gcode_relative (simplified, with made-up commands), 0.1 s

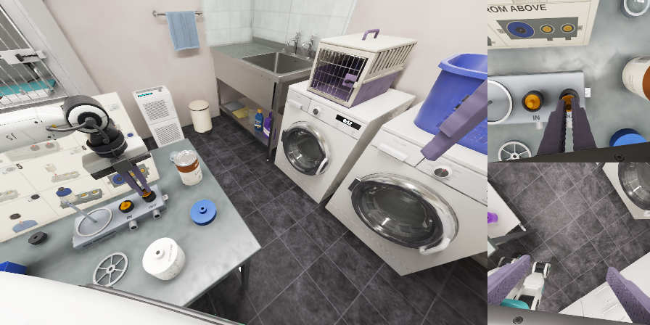R 404 -307 335, 0 0 -100, 0 -100 0, 128. L 376 387 84, 0 0 -100, 77 -63 0, 10. Base. Camera 149 17 507, 69 15 -71, 21 -98 0

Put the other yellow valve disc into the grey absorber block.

T2 G91 G1 X0.5 Y-0.2 Z-2.6 A0.0 B0.0 C0.0 S7.8
